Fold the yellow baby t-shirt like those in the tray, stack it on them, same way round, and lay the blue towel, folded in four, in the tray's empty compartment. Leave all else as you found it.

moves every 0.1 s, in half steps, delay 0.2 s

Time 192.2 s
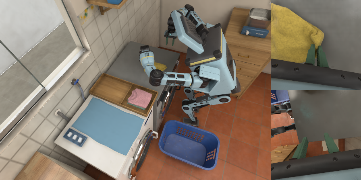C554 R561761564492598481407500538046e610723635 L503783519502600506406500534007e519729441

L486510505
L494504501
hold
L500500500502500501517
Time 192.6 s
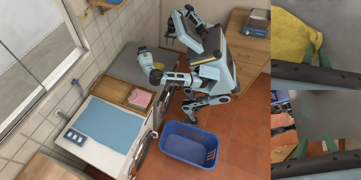C554 R561761564492598481407500538046e610723635 L499785520503600506406501534017e519731443

hold
hold
hold
L501496498500500500508
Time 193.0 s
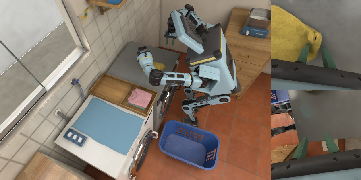C554 R561761564492598481407500538046e610723635 L499785520502600507406500534034e519731443

L502478494
L500456490500500500507
L501444488
L504446485498498499507
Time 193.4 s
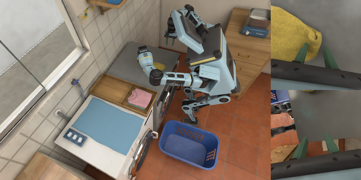C554 R561761564492598481407500538046e610723635 L499780519502600507406500534049e519729442

L512458481498484499500e505468484
L520470477500470500506e505474471
L524474475500466500500e503480472
L525474477498464499506
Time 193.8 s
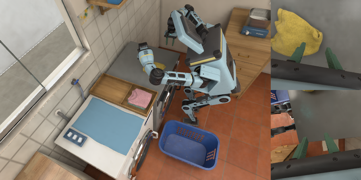C554 R561761564492598481407500538046e610724635 L501772516502600506404500527062e520724440

L525474477498464499500
L525476474498464499506
L523474473500464500500
L524474475500464500507
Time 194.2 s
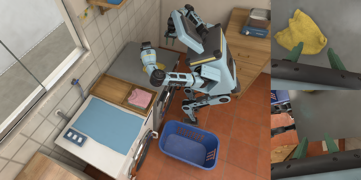C554 R561761564492598481407500538046e610723635 L507766510500600506400500500074e521720433

L525474477498464499500
L524474475498466499506e511476476
L525474474498466499500e512476474
L525474474498464499506e511480476
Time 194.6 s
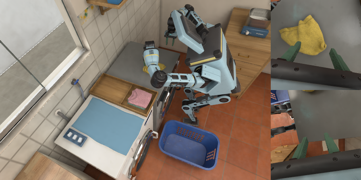C554 R561761564492598481407500538046e610723635 L512761505498600506404500472087e523717427

L524474475498464499500e513476477
L524474475498464499506e513478477
L525474474498464499500e513482477
L525476477500468500500e513482480
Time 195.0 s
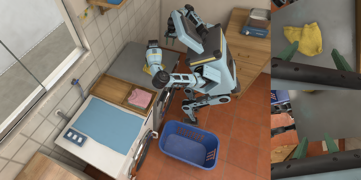C554 R561761564492598481407500538046e610723635 L517755499497600504415500447099e525711422

L515486487500480500500
hold
L498500499
hold
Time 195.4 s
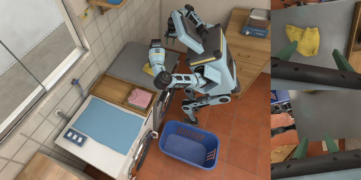C554 R561761564492598481407500538046e610724635 L522751495496600504427500432099e528708418

L500500500
hold
R497502490500502500500 L502504501503508500494
R491508473499508502500 L504514501504522501500
R488512460499512502500 L504520498504532501489
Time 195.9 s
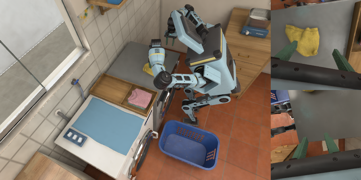C554 R561761564492598481407500538046e610723635 L521751495496600503427500432099e528708418

R488512456499512502500 L504522498506534499500
R488512456499512502500 L504522501507534500493
R488512456497512500500e466488479 L506524502506534502500
R487512457497512500497 L507522500506534502494
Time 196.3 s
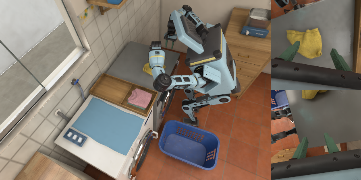C554 R559763556490598481410500544046e604723632 L522754495498600508414502449087e527712415

R487510457499510502500 L507522500507534500500e500516487
R486512456499510502500 L506522499507534500493
R486512456499512502500 L506522499506534502500
R488512456499512502500 L506522499506534502494
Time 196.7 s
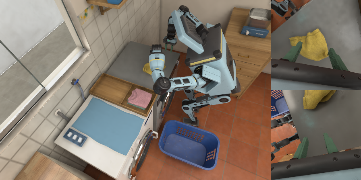C554 R556766547488597480415500552043e595720627 L524759495499599513404503473074e526716412

R487512457498512503500 L507522500506534499500
R487512457498512503500 L507522500506534499493
R487512457497512500500 L507522500507534500500
R487512457497512500500e468490463 L506522499506534502494
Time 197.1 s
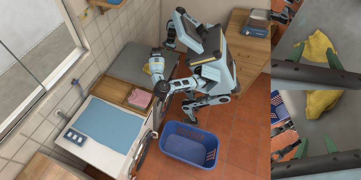C554 R553768537485597480420499560043e587720620 L525764495503598517400503499061e526721410

R487512457499510502500 L506522499506534502500
R487510457499510502500 L508522499507534500493
R487512457499512502500 L507522498507534500500e502516491
R488518463499510502500 L504524498504526501500
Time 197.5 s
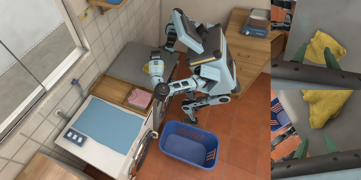C554 R549771526482596481426500567043e578718610 L527770495507598521404501528042e525728408

R491526473 L503528500
R490530480 L502534501500502500500
R489532481 L500534500
R491526486 L500526500
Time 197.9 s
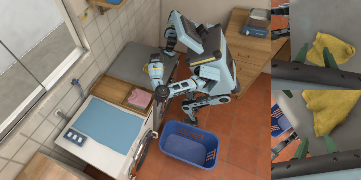C554 R547775520481596481430500571043e574719605 L527775495511597522409500542041e525730407

R496514492 L500512500
hold
hold
hold
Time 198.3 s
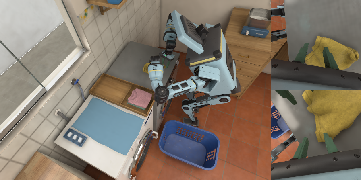C554 R545780517481596481430500571043e571722602 L527780495510597522409500543041e525733407

R499512502 L497514500
R496526505 L494528501
R495532506 L493532502
R496530505e499512504 L495530504
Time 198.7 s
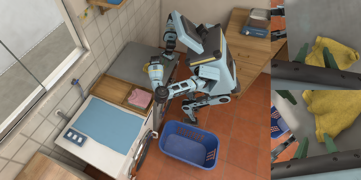C554 R545781517480596481430500571043e571723603 L527781495510597522409500542041e525733407

R498522503e499508502 L496522502
R500512500e499508502 L500512500
R500508500e501504506 L500508500
R500508500e499504502 L500508500
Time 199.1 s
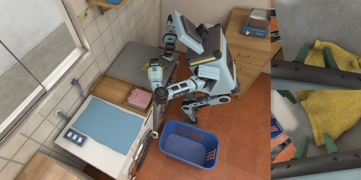C554 R544787518480596481430500571043e570726603 L526787495511597522409500542041e525736407

Re500500500
L500502500
hold
hold
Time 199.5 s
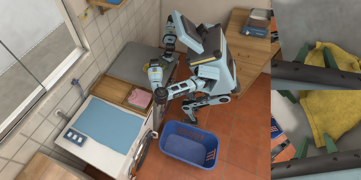C554 R544789518480596481430500571043e570726603 L526789495510597522409500542041e525737407

R500502500498500499491 L500502500500500500492
hold
R499502502
R499502502500500500500
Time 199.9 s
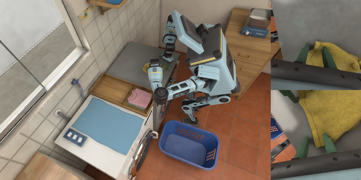C554 R544789518480596480430500571034e570727603 L526789495510597522409500542033e525737407

hold
R500502500500500500491 L499502502500500500490
L497502500500500500490
hold
R500502500
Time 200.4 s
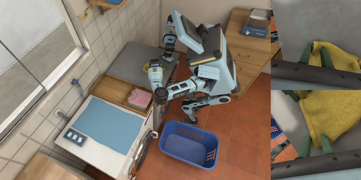C554 R544789518480596480430500571025e570727603 L526789496510597522409500542023e525737407

R500502500500500500490 L500500500500500500490
R499502502500500500490 L499500502500500500490
L499502502500500500503
hold
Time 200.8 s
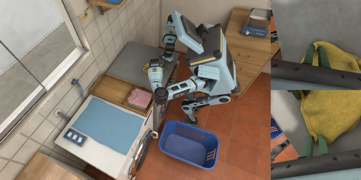C554 R544789518480596481430500571015e570727603 L526789496510597522409500542014e525737407

R500502500500500500493 L498502499500500500492
R499502502
L499502502
hold
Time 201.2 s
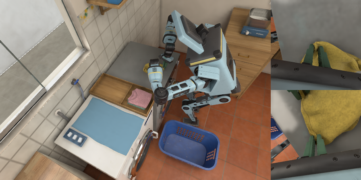C554 R544789518480596481430500571007e570727604 L526789496510597522409499542008e525737407

hold
R499502502500500500495 L500500500500500500495
hold
L497502500
hold
